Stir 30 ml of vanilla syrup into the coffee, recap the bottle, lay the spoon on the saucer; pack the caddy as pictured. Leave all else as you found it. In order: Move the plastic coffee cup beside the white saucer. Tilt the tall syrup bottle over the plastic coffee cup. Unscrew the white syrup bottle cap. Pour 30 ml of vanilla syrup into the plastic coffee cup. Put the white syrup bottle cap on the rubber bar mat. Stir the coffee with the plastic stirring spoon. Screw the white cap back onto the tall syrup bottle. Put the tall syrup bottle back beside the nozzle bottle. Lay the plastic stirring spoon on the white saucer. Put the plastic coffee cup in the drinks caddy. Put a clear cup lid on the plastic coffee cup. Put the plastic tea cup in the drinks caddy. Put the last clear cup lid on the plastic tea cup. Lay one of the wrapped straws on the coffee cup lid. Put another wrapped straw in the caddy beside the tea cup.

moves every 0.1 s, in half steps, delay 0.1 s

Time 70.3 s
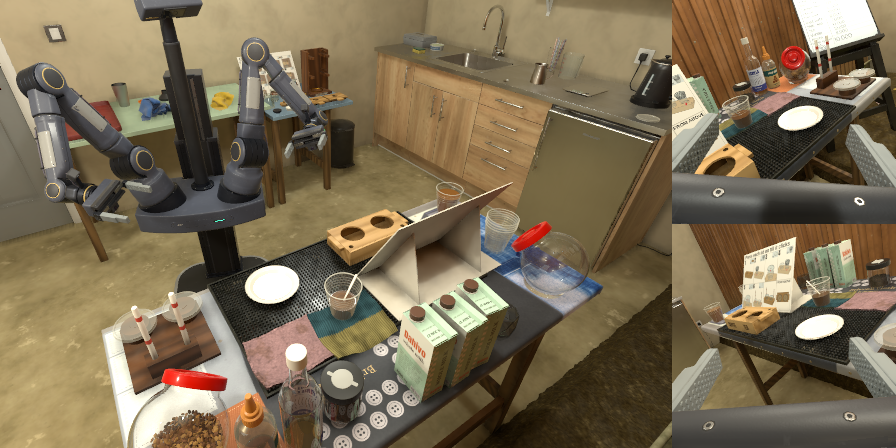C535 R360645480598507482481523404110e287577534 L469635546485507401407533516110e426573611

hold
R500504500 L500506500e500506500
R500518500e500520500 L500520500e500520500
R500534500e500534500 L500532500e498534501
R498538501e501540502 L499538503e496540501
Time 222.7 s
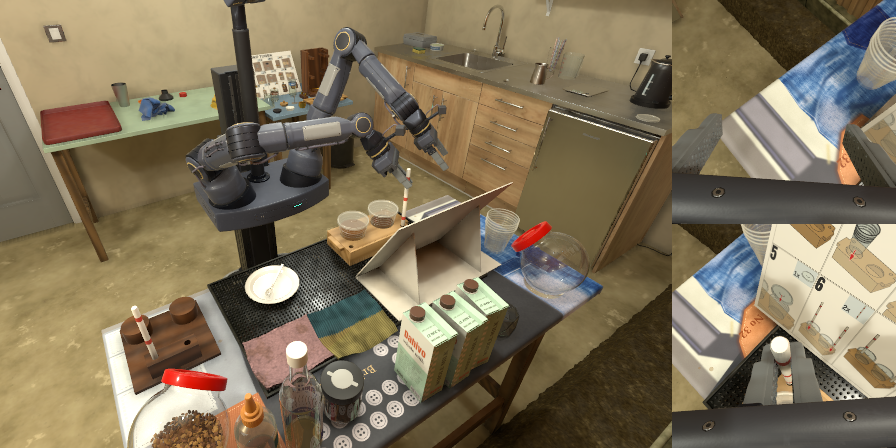C535 R552642504567573486480500402011e438602488 L590645550565574486479500402104e508565613

R496510501
R496510501
R498510501
R498508501
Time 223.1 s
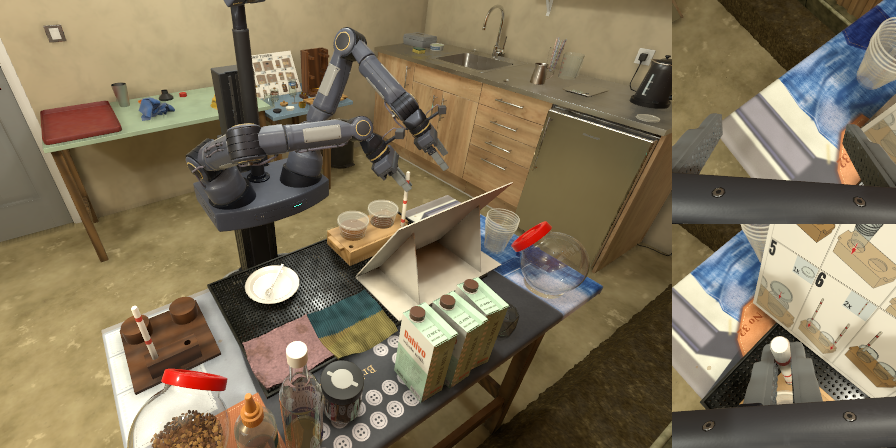C535 R552645504567573486480500402011e438603488 L590645550565574486479500402104e508565613

R496508501
R496510501
R498510501
R498510501
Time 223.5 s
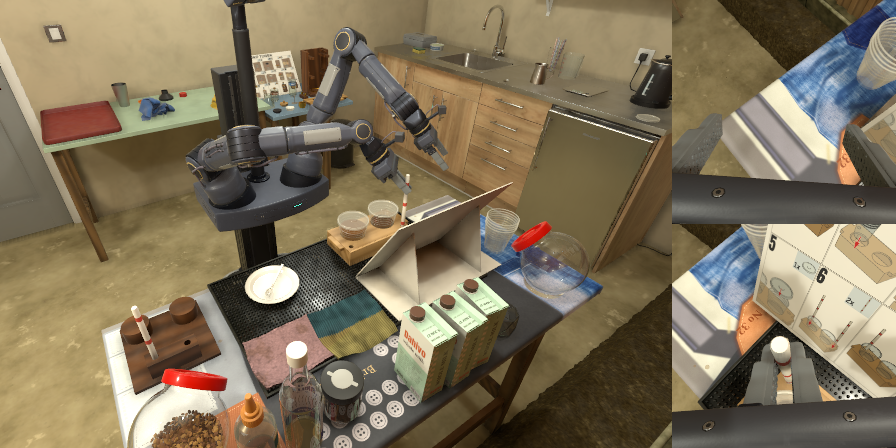C535 R552647504567573486480500402011e438603487 L590645550565574486479500402104e508565613

R496510501
R496508499
R497508499
R498510501
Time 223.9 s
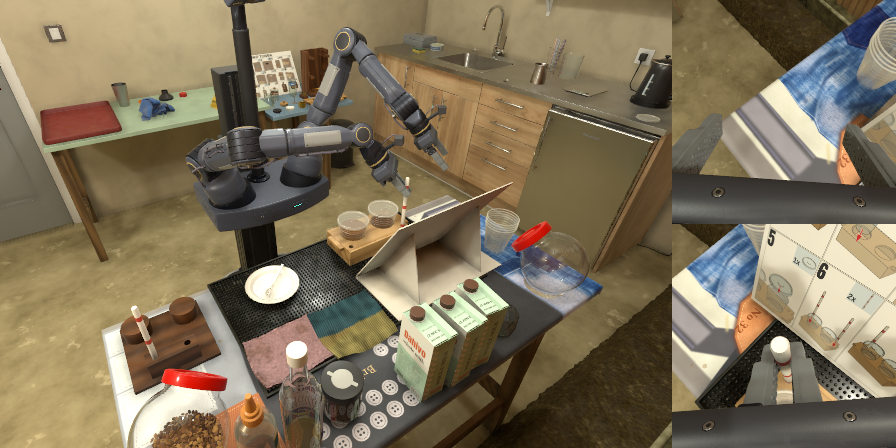C535 R552650504567573486480500402011e438604487 L590645550565574486479500402104e508565613

R496510501
R496510501
R498510501
R498510501
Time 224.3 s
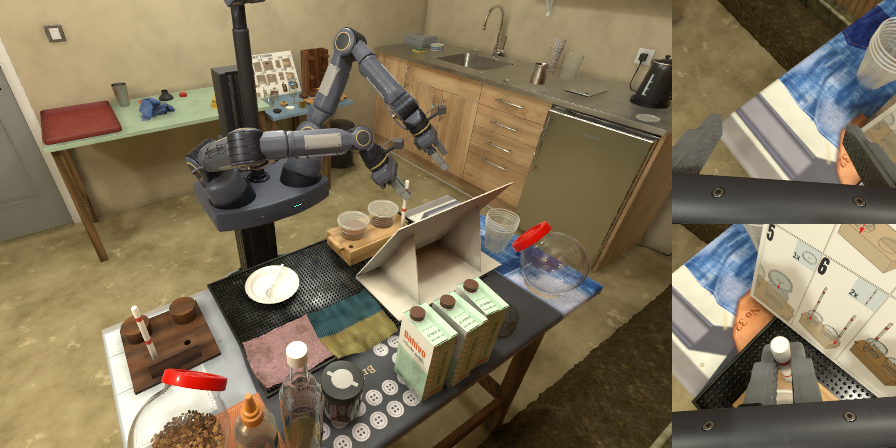C535 R552652504567573486480500402011e438605487 L590645550565574486479500402104e508565613

R498508501
R496506501
hold
hold
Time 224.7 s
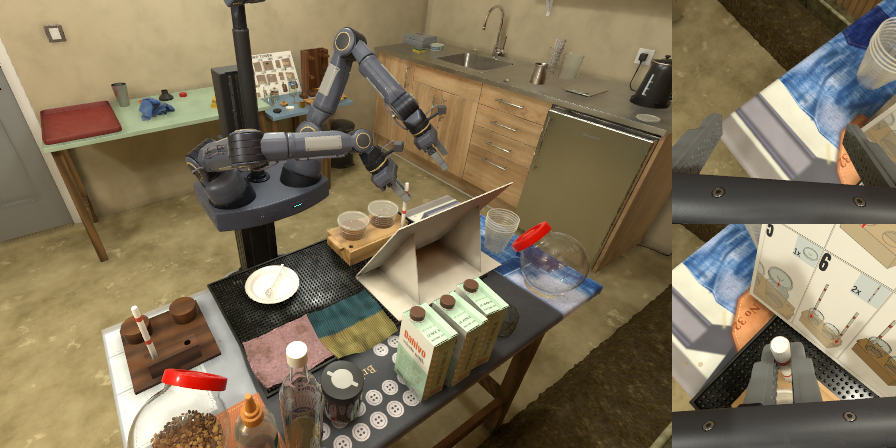C535 R552654504567573486480500402011e438605486 L590645550565574486479500402104e508565613

hold
R497500499
hold
R497500499501500502525
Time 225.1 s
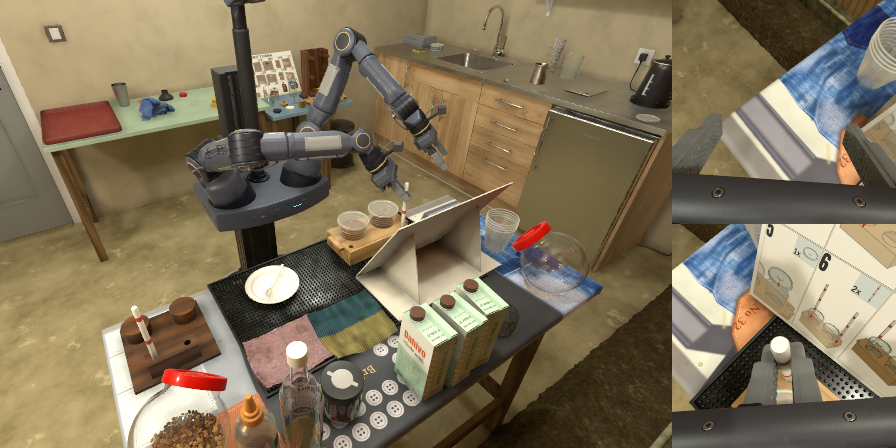C535 R552654504567573487480500402011e438605486 L590645550565574486479500402104e508566613

hold
R496500501
hold
hold
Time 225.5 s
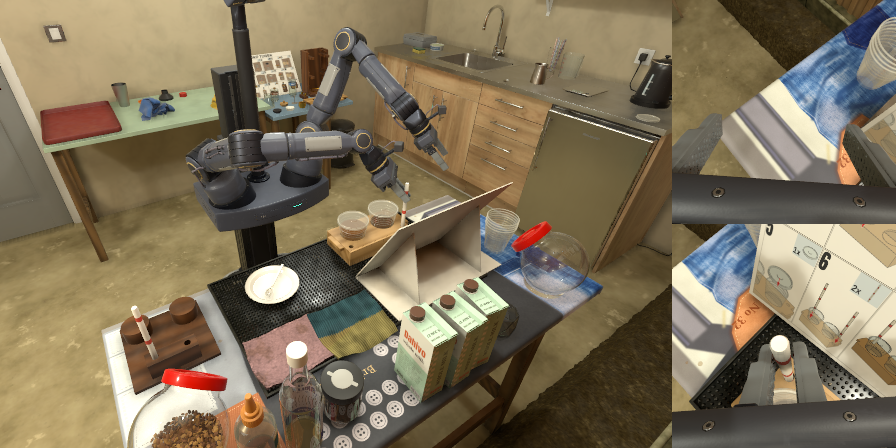C535 R552654504567573487480500402029e438605486 L590645550565574486479500402104e508566613

hold
hold
hold
R490488501
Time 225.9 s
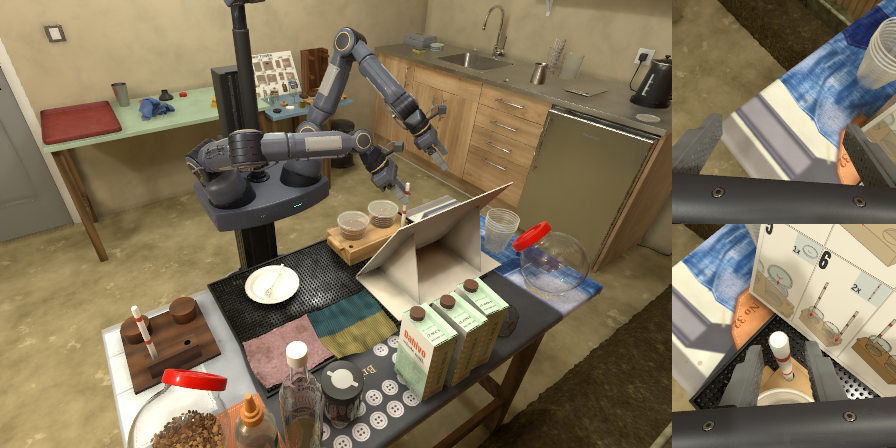C535 R552654504567573487480500402036e438605486 L590645550565574486479500402104e508565613

R474472504
R451460499499502498500
R432458484499508498500
R413468458500514500500
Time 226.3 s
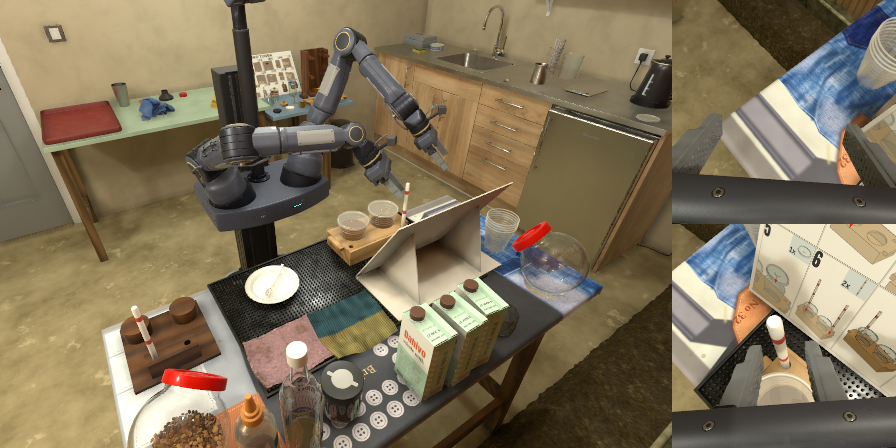C535 R542647503567573485478500403036e430599484 L590645550565574486479500402104e508565613

R397482434501520502500e407468473
R386490417501524502500e395470474
R384492411500526500500e392468484
R385494415500528500500e394468496
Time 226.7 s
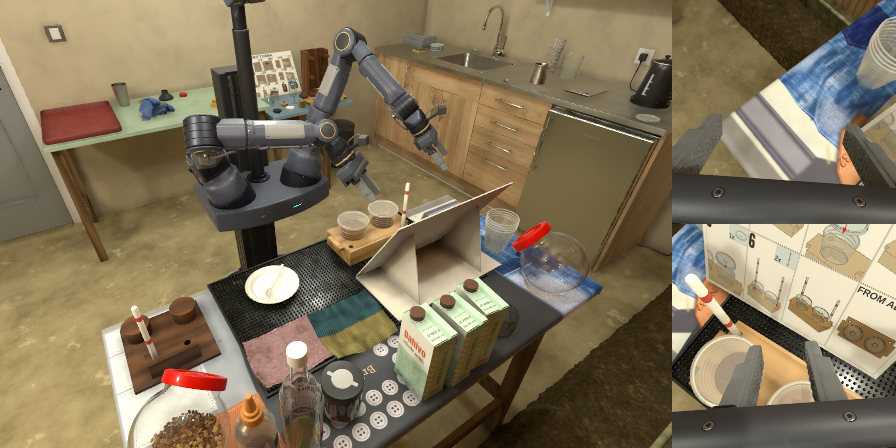C535 R520644487564573474462500407036e408591480 L590645550565574486479500402104e508565613

R382494413501528502500e394470504
R382492411501528502503e395472512
R384492413500526500500e400474521
R384494413500526500500e405476530
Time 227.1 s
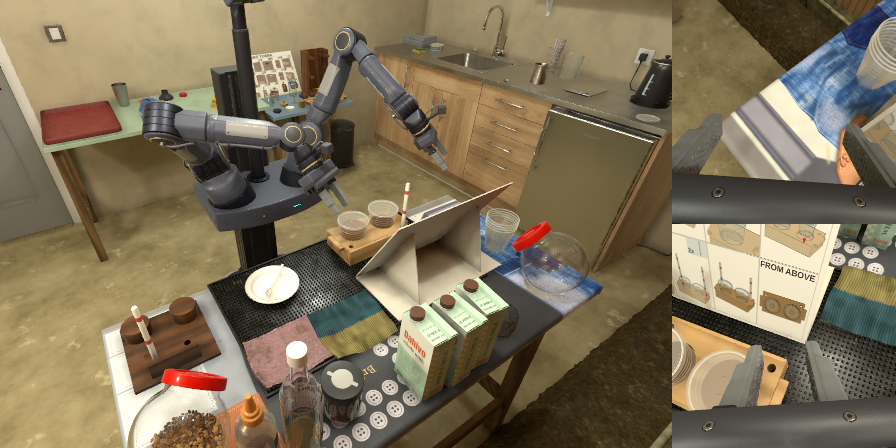C535 R495643468557573462444500417036e385585483 L590645550565574486479500402104e508565613

R382494411500528500500e410476539
R382494411501528502500e420478544
R385492415501526502500e428480546
R382492413498526501500e437482547
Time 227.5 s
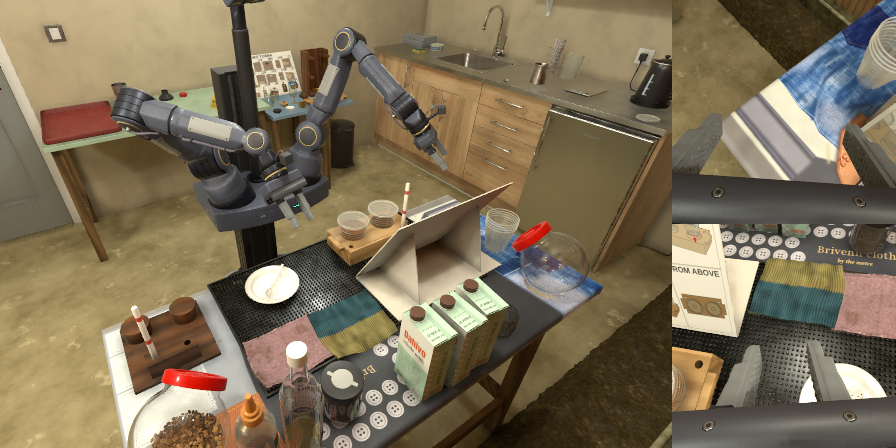C535 R470642449548573452429500430039e367580492 L590645550565574486479500402104e508566613

R383492415498526501500e447486546
R384494417500526500500e456490541
R382494413500528500500e463492535
R386492417498526501500e470496526
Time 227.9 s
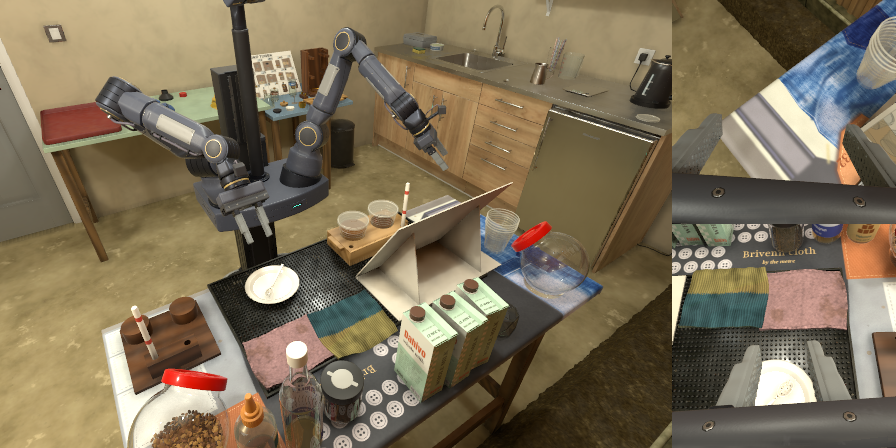C535 R445640431538573443417500445039e357578501 L590645550565574486479500402104e508566613

R386494418500526500500
R389494420500526500500
R389492420500526500500
R392492423499526503500
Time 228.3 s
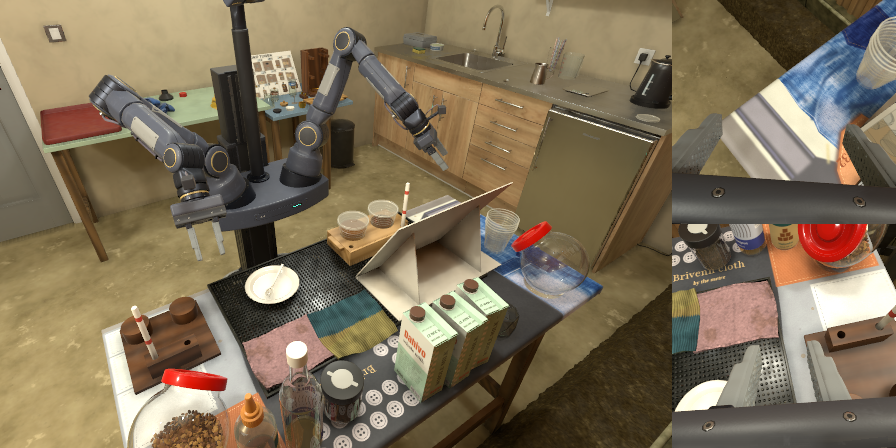C535 R421639413527573437408501462039e352579504 L590645550565574486479500402104e508566613

R392494425499526503500
R399498427498524501500
R413504429500520500500e482534470
R441516439500514500500
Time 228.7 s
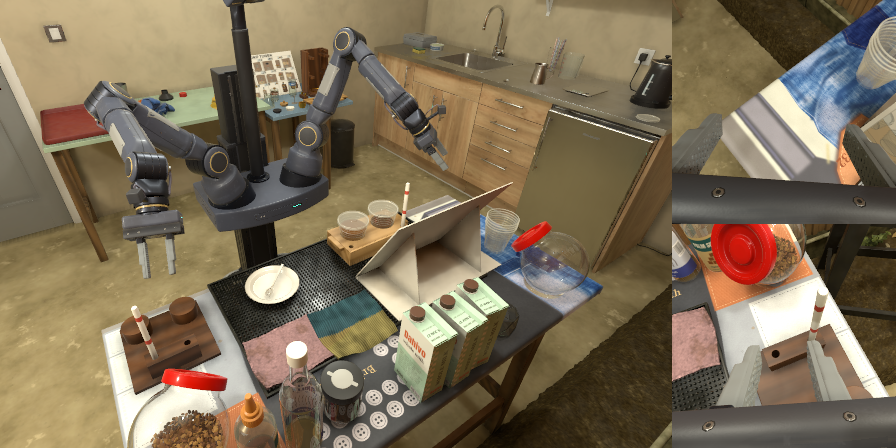C535 R400639397515573434403500478039e348584500 L590645550565574486479500402104e508565613

R475526453
R499520475498502501500
R504508492
hold
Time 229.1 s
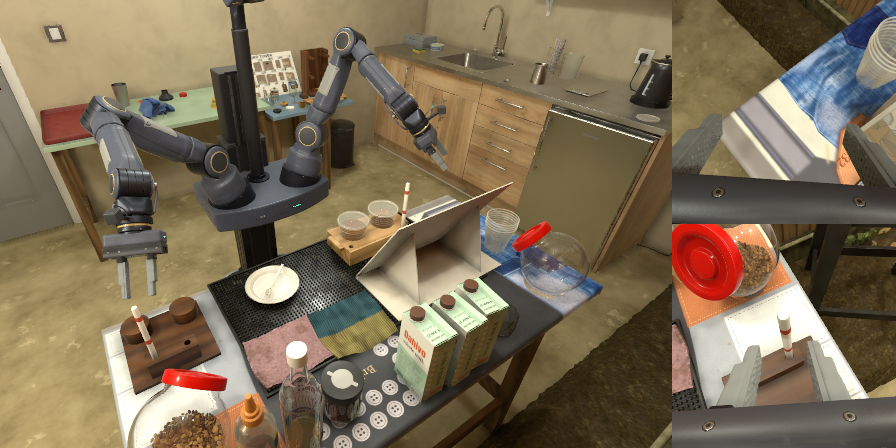C535 R397644390513573433402500481039e348588495 L589645550565574486479500402104e508565613

hold
hold
hold
hold
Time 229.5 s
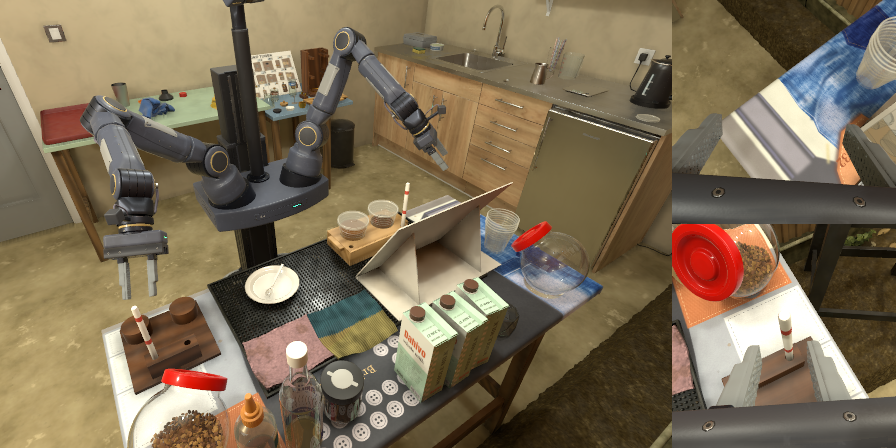C535 R397644390513573433402500481039e348588495 L589645550565574486479500402104e508565613

R501498504
hold
hold
hold
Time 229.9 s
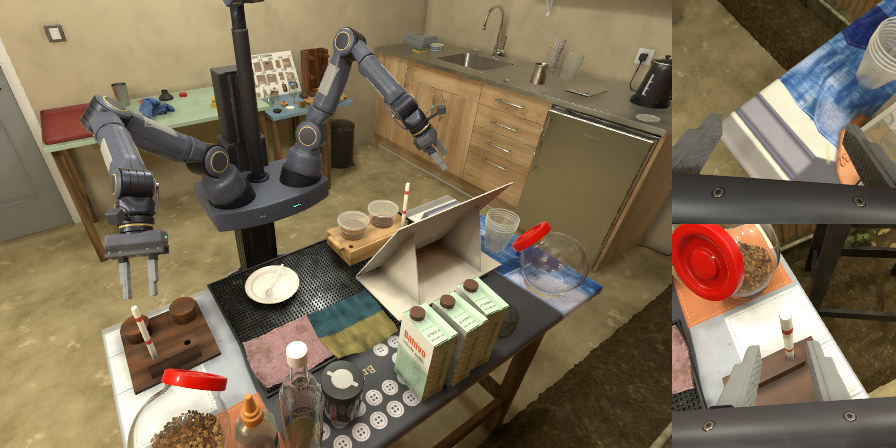C535 R398644390513573433402500481039e348588495 L590645550565574486479500402104e508565613

R498514488500500500497
R500530475
R501540464
R506538465500500500497
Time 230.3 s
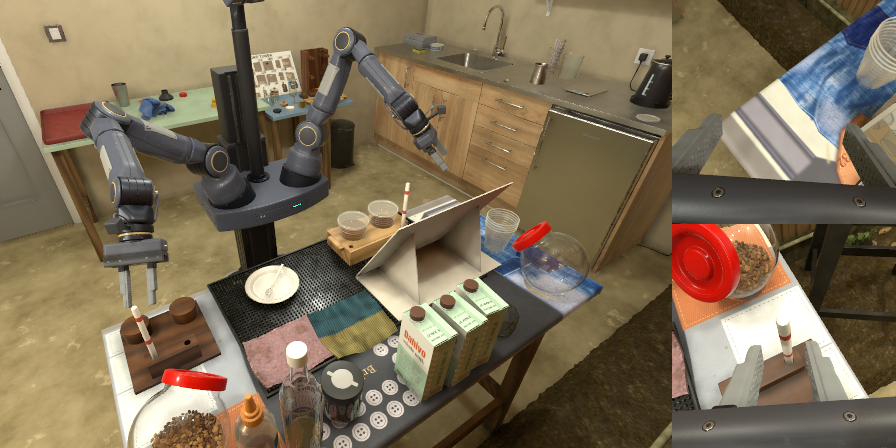C535 R398649385513573433402500481036e349593490 L589645550565574486479500402104e508565613

R505534469
R505528475498500501497
R502516487
R501504497500500500497
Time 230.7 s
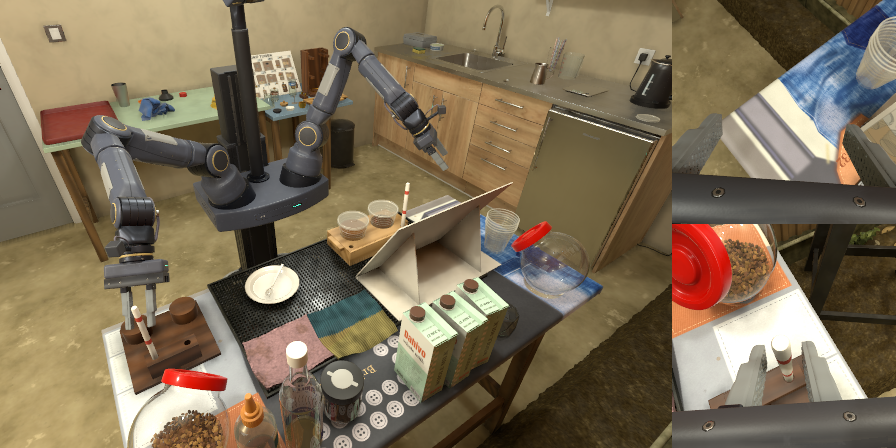C535 R399655380513573433402499481030e350598484 L589645550565574486479500402104e508565613

hold
R499496503499500498497
hold
R499498503500500500497
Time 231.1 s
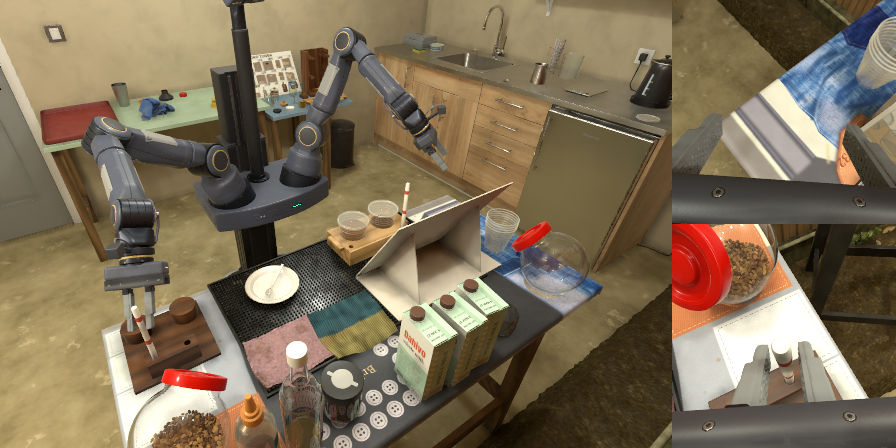C535 R399655380513573433402500481024e350598485 L589645550565574486479500402104e508565613

hold
R501498502500500500497
hold
R498498501500500500497
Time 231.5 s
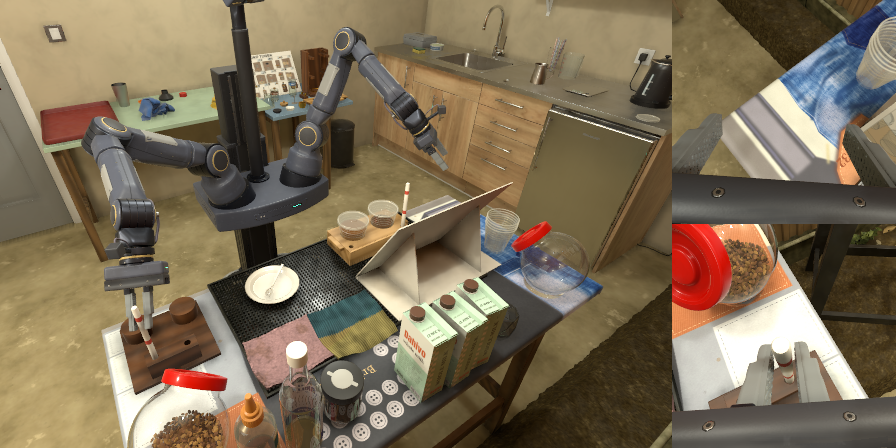C535 R399655380513573433402500481018e350598484 L589645550565574486479500402104e508565613

hold
R499498503498500501497
hold
R501498502500500500497
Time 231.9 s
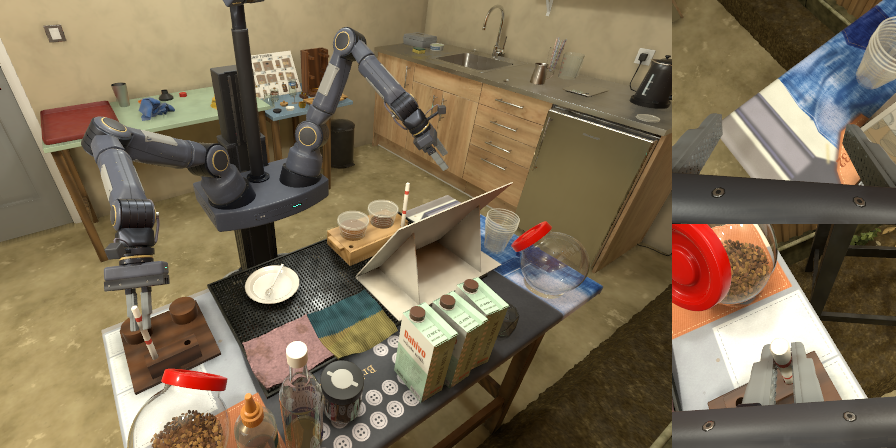C535 R399655380513573433402500481012e350598485 L589645550565574486479500402104e508565613

hold
R501488502
R499470503
R499454503
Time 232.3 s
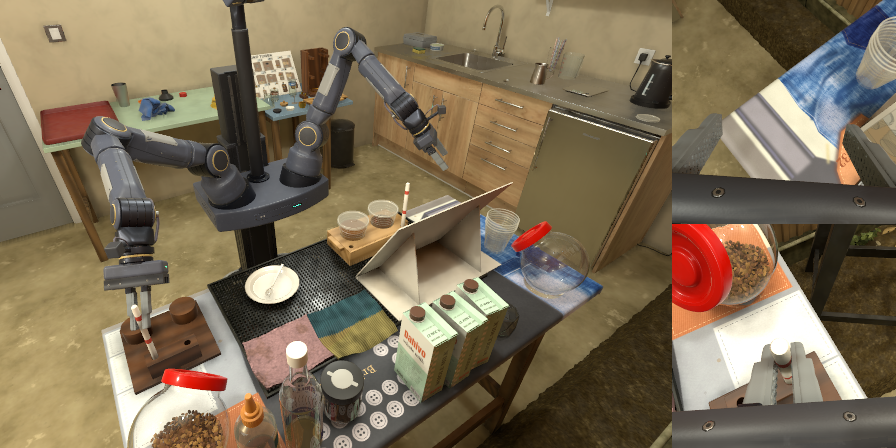C535 R399653380513573433402500481011e350597485 L589645550565574486479500402104e508565613

R501444502
R501442502
R499452503
R501470502
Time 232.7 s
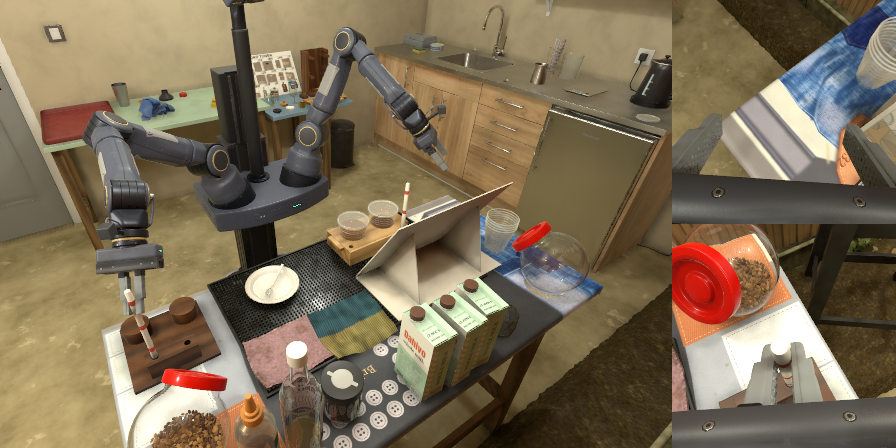C535 R399642380513573433402500481011e351595487 L590645550565574486479500402104e508565613

R501486502
hold
hold
hold
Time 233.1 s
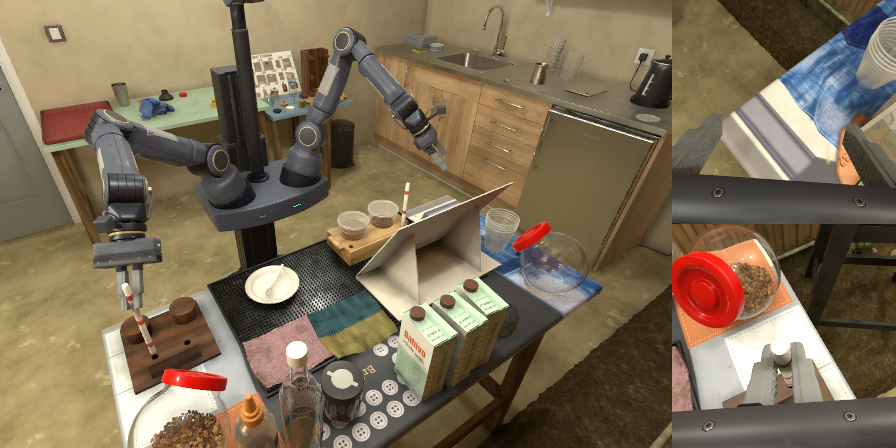C535 R399640380513573433402500480011e352594487 L589645550565574486479500402104e508565613

R518498517500496500500
R539496536500492500500
R564492555500486500500
R583492570500480500500
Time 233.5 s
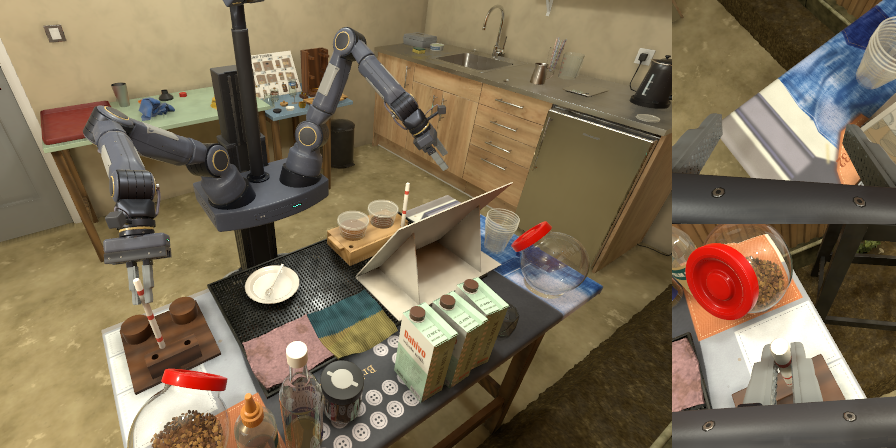C535 R407640386517573434403500475011e352591489 L589645550565574486479500402104e508565613

R597490583500476500500e506478519
R604490589500474500500e509480516
R609492594500472500500e514480512
R614490596500472500500e519480507
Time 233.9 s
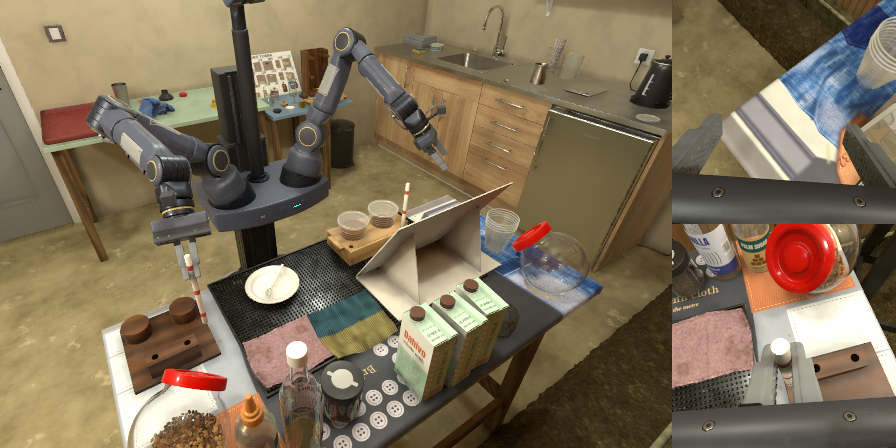C535 R429638404529573438410499457011e354586493 L590645550565574486479500402104e508566613

R612490595500474500500
R607492594502474499500
R608492596502472499500
R610490597502472499500
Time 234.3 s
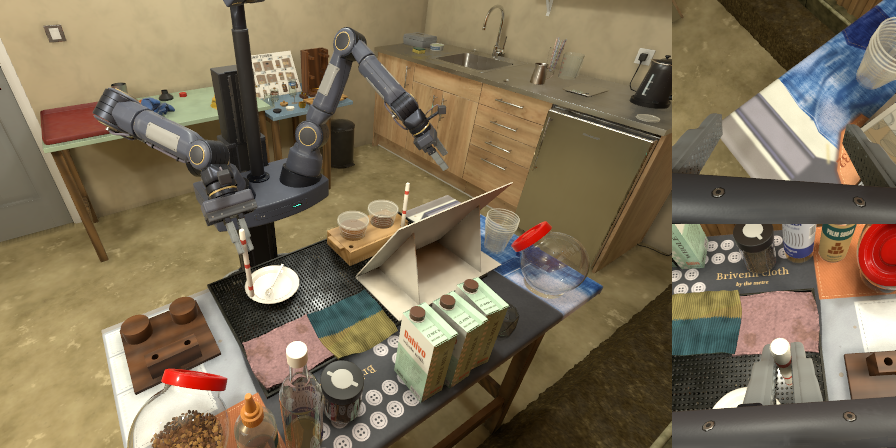C535 R453637424540573445420499440011e360582493 L590645550565574486479500402104e508566613

R609490594499474498500
R609492594499472498500e547508470
R608492596500472500500e554514466
R605492593500474500500
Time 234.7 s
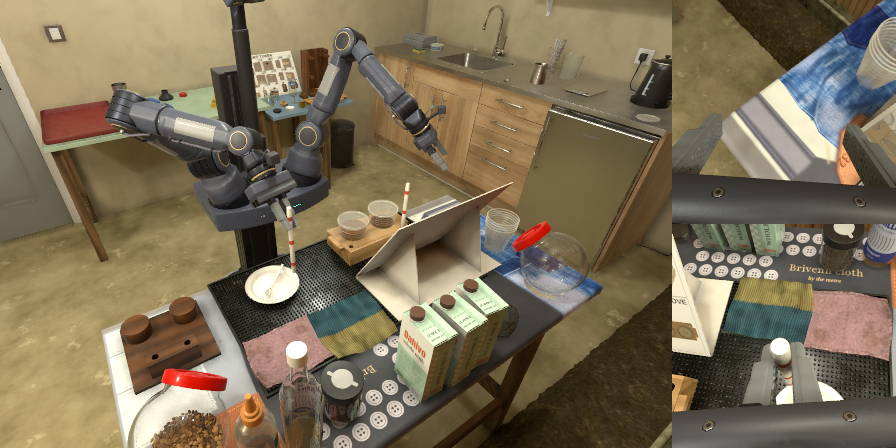C535 R477635444551573454433499425011e371583487 L590645550565574486479500402104e508566613

R602490591500474500500
R602490590502474499500
R599490588502476499500
R591494582499478498500
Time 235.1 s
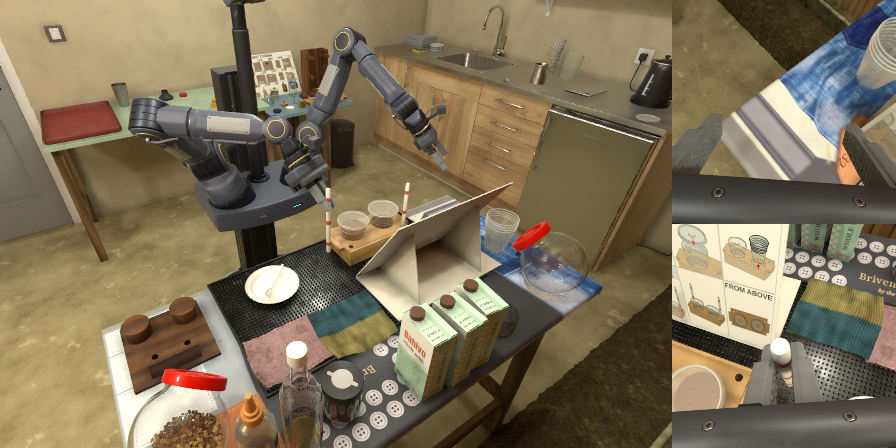C535 R499633463558574465448500414011e387585482 L590645550565574486479500402104e508566613

R572508569499480498500
R550522547500486500500e548522485
R524534524
R507538510
